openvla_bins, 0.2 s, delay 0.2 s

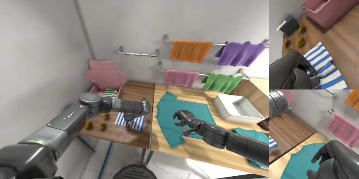R 251 191 574, -19 53 83, -6 -85 53, 8, tips 15 30 124, 15 64 125, 7 44 74, -10 40 66, -22 39 59. L -36 229 722, 0 73 68, 97 15 -17, 0, tips 14 -37 124, 16 -52 125, 7 -44 64, -10 -41 57, -22 -40 52. Base. Head 8 42. Camera 1434, 0 -73 -68

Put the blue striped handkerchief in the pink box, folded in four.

128 128 128 128 128 128 23 128 128 128 128 128 128 128 128 128 128 128 128 128 128 128 129 120 120 128 128 128 0 128 128 128 128 128 128 128 128 128 128 127 127 128 128 128 128 128 128 128 128
